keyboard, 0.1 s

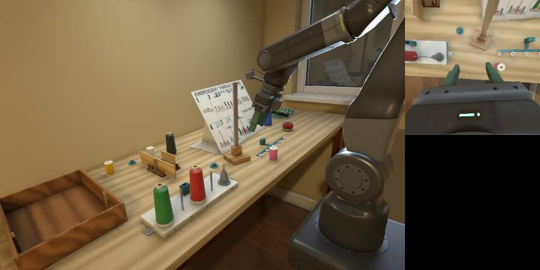R 171 244 770, -29 93 21, 60 1 80, 62. Base. Camera 419, -2 33 94, 100 7 0

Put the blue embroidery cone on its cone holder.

> d10 w11 e1
